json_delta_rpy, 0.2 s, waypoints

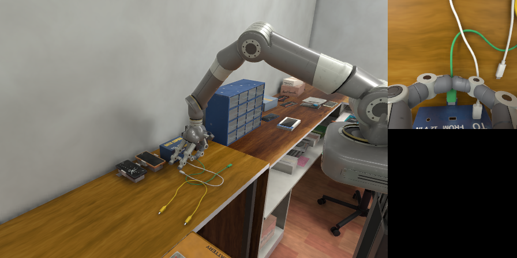R 683 -57 38, 0 5 -100, 29 95 5, 0, tips 0 -11 159, 30 127 155, 0 7 162, -30 126 155. Base. Camera 199 854 661, 43 -80 -41, -88 -47 -1

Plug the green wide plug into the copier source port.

{"arm": {"position": {"x": 17.8, "y": -2.1, "z": -1.1}, "rotation": {"roll": 0.1, "pitch": -0.2, "yaw": -1.3}, "thumb": {"thumb_x": 0.0, "thumb_y": 8.2, "thumb_z": -5.2}, "index": {"index_x": 0.0, "index_y": -0.1, "index_z": 0.1}, "middle": {"middle_x": 0.0, "middle_y": -14.0, "middle_z": -8.2}, "ring": {"ring_x": 0.0, "ring_y": -0.4, "ring_z": 0.4}}, "base": {"forward": -0.1, "left": 0.0, "turn_left": 0.0}}
